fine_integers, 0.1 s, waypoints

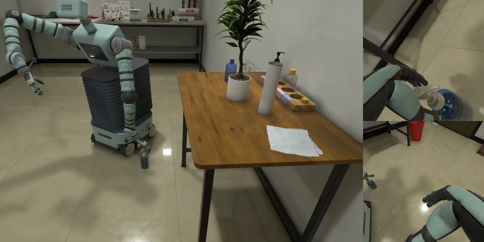R 522 -139 643, -57 6 -82, 62 68 -39, 80, tips 13 -7 104, 18 86 105, 4 86 105. L 220 372 144, 0 0 -100, 26 -97 0, 50, tips 13 -8 105, 20 -71 105, 5 -71 105. Base. Camera 1293 1225 1180, -77 -39 -49, -47 88 2
52186,-13934,64296,-10441,-23224,2584,7974,1295,-668,10437,1755,8577,10535,352,8555,10526,21994,37190,14421,31113,4078,-54,5009,1269,-797,10454,1996,-7062,10530,519,-7070,10538,0,0,0

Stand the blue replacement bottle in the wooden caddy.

52113,-13981,64282,-10448,-23255,2584,8060,1292,-667,10437,1752,8575,10536,378,8543,10512,21994,37190,12821,31110,4117,79,4523,1269,-1097,10454,1998,-7045,10513,519,-6870,10538,58,-28,1
